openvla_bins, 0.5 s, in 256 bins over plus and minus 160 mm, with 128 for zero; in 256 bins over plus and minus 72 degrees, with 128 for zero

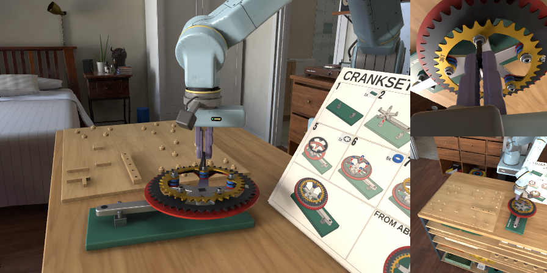R -4 28 652, 0 95 30, 100 2 -7, 4. Base. Camera 1156, 1 -96 -29

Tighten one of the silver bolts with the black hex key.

126 127 131 127 207 151 0 128 128 128
